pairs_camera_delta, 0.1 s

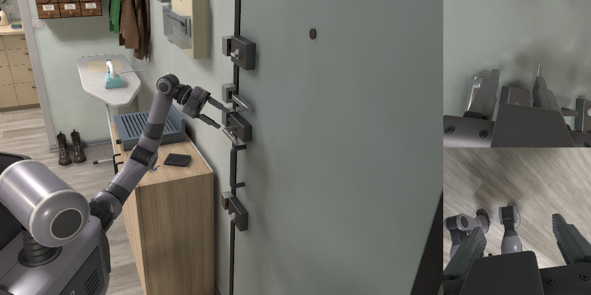R -201 553 783, -1 89 46, -25 45 -86, 94. L -1 -96 1313, 84 53 -10, -50 83 22, 48. Camera 1752, 1 -89 -46

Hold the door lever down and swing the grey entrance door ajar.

R: position x=+0 y=+18 z=+9 | L: position x=+0 y=+18 z=+9
